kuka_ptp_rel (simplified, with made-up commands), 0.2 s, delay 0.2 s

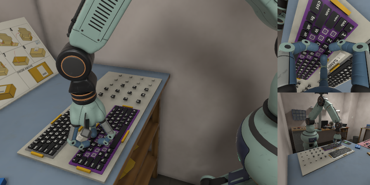R joints -20 36 101 -7 36 24, 451 174 22, -1 -2 -100, 100 2 -1, 26, tips 0 -21 132, 18 10 132, -18 10 132. Torso joints 249. Base. Camera 180 513 435, 31 -80 -52, -94 -35 -2

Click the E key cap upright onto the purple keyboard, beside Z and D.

PTP_REL {A1 -0.48, A2 1.29, A3 -0.57, A4 -2.28, A5 1.21, A6 2.29}
GRIP(26.4)
